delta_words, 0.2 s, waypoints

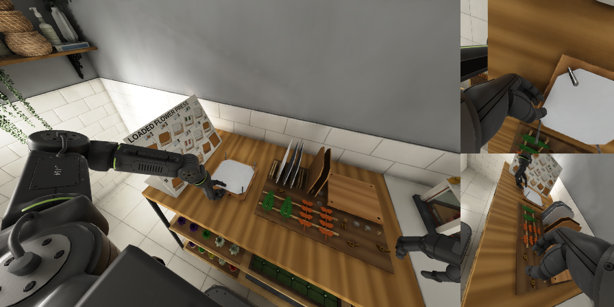R 413 416 83, 0 100 0, -52 0 85, 30, tips 13 18 105, 19 61 105, 5 60 106, -9 34 55, -18 33 50. L -30 538 366, 77 48 42, 26 -84 49, 12, tips 13 -27 104, 20 -52 105, 5 -52 105, -8 -34 55, -18 -32 49. Base. Head 26 43. Camera 1402, 0 68 73, 100 0 0

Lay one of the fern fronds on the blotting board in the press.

R right 0 ccw 1 open 1t500500500i500500500m501500500r500500500l500500500 L left 2 near 5 tipaway 0 close 1t500500500i500501500m500500500r500500500l500500500 B500500500
